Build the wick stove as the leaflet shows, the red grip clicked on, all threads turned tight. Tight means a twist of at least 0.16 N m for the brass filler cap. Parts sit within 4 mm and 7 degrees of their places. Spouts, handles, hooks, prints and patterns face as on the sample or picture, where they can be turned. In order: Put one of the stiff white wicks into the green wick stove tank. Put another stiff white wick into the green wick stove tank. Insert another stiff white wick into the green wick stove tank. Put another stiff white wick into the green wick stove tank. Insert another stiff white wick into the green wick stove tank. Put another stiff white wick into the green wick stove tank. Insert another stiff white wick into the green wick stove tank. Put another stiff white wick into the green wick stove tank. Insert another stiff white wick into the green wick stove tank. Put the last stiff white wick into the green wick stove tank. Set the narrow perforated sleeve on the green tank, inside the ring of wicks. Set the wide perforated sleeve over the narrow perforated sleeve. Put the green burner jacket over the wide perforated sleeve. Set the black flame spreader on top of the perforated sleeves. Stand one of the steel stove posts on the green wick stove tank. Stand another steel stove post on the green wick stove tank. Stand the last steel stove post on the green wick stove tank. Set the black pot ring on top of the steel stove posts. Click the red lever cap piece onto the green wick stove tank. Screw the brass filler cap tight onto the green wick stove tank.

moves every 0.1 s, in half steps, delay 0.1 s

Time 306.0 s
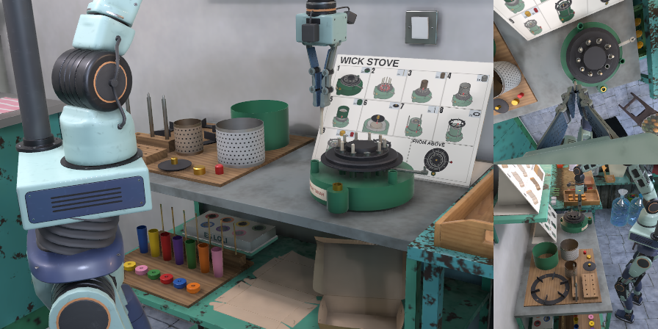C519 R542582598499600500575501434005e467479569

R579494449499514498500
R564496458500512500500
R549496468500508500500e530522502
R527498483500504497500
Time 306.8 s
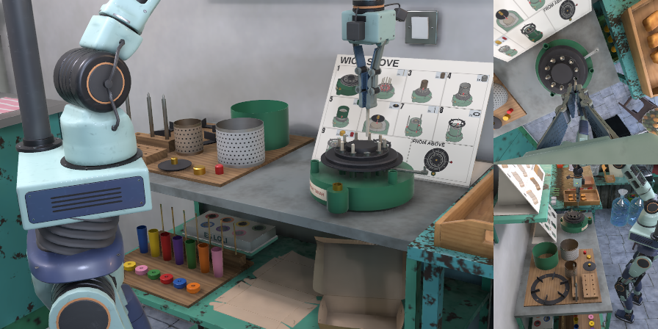C519 R560580587500600500568500426005e477485569

R500538500497502500500
R500542500497504500500
R500532503500508500500
R500522500500520500500
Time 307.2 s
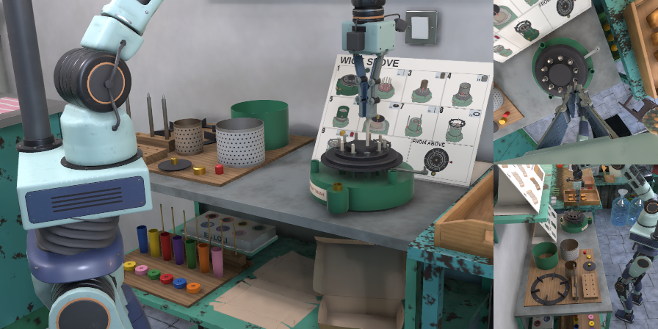C519 R560587587500600499566499425005e479487571

R500516500500530500500
R500512500500534500500
R500508500500536500500
R500512500500534500500
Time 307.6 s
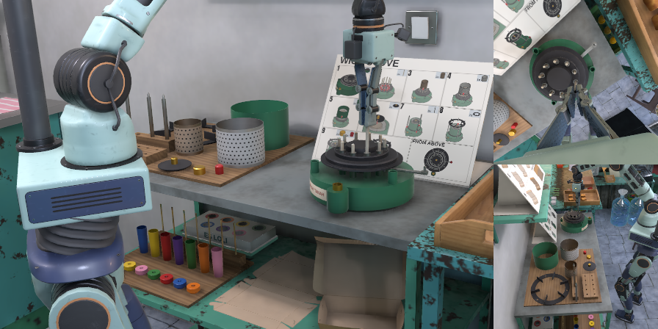C519 R560591587500600499551499414005e479488572

R500518500500530500500
R500528500500518500500
R500536500
R500540500
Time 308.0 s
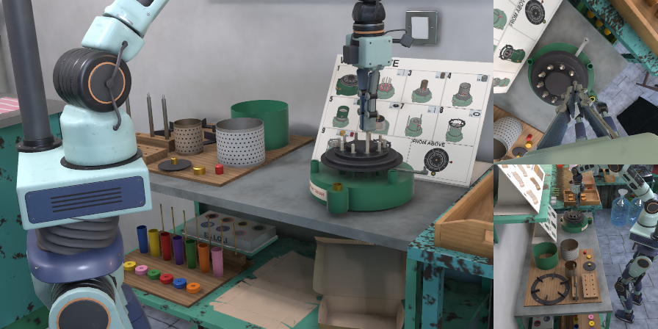C519 R560594587500600499532499405005e479490574

R500538500
R500532500
R500526500
R500520500
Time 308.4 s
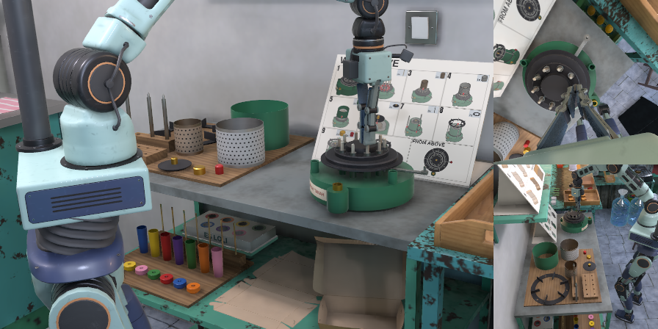C519 R560601587499600499531499405005e482492575

R500516500
R500510500
hold
hold
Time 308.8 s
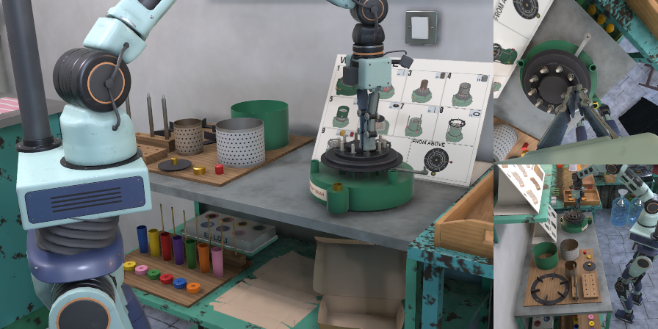C519 R560604587500600499531499405005e482493576

R500504500500500500511
R500502500
hold
R500494500
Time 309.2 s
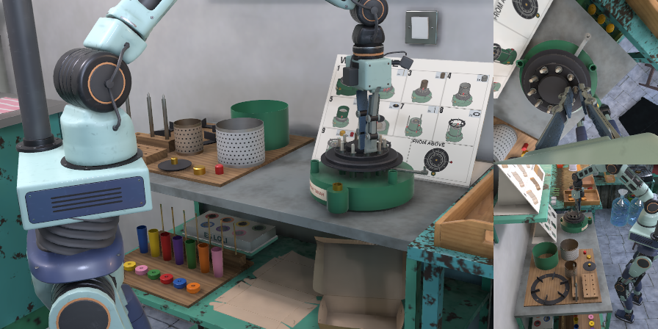C519 R560604587499600499531499405017e482493576

R500468500e488492502
R497440505
R478424523500498500500
R457428540500496500500
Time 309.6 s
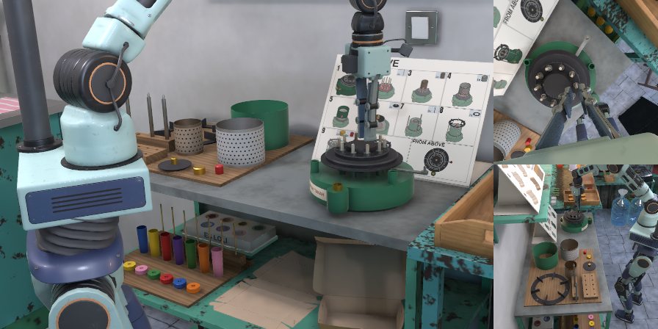C519 R558594589500600499532500405017e478489575

R437458559498494501500
R426492570498492501500
R422510576500490503500
R421512577501490502500
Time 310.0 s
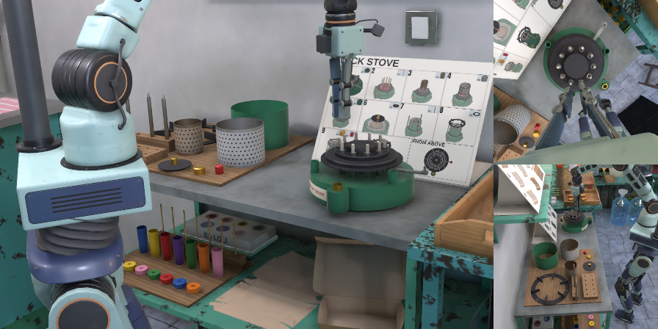C519 R545589601500600499536499407017e469484576

R421514577501492502500
R421512574500492500500e456492522
R423512573500492500500e458496524
R421512577501490502500
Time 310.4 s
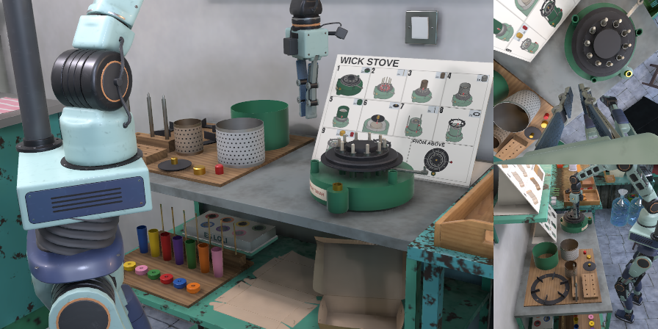C519 R528591617500600499543499410017e459481580

R422512576501490502500
R422512576500492500500
R421512574500492500500
R422510576501492502500
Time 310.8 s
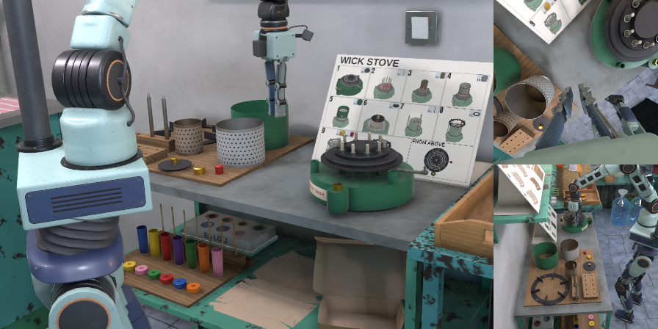C519 R510594634500600499548499413017e451481584

R422510576501492502500
R422512576500490500500
R421514577500490500500e464518532
R421512577501492502500e465520533
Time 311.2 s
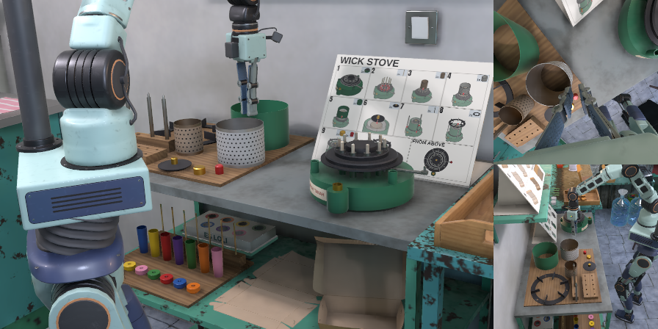C519 R493596650500600499554499416017e444483590

R421510574501492502500
R422510576503490500500
R422512576502490499500
R422512576500492500500
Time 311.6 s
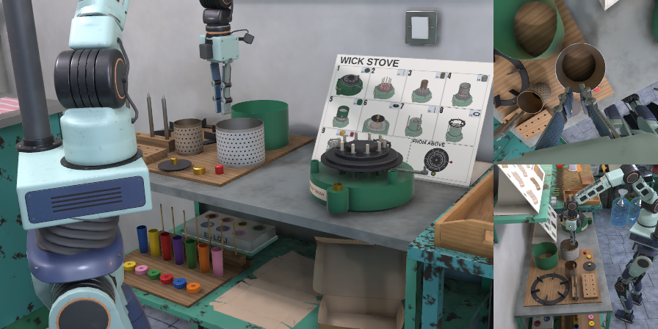C519 R476599666500600499560500420017e437488597

R424514575501492502500
R430518570501492502500
R449524549503494500500
R470526530503496500500
